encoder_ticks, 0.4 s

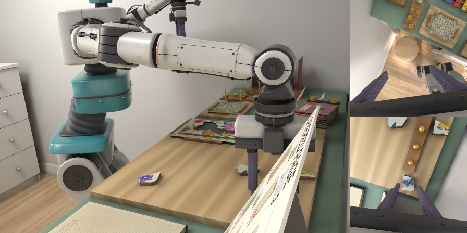R joints 92 73 -103 46 -81 82 -96, 413 -687 855, 0 1 -100, 93 -38 0, 54. L joints 111 69 -84 114 -72 110 -132, 370 328 1054, 0 0 -100, 0 -100 0, 128. Torso joints 330. Base. Camera 208 -1203 1203, 7 95 -30, 99 -9 -7
3091,2882,875,2573,1123,2982,961,54,3314,2836,1091,3341,1230,3301,547,128,330,0,0,2048

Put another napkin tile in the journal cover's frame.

3085,2883,874,2579,1123,2973,965,54,3314,2836,1091,3341,1230,3302,547,128,330,0,0,2048
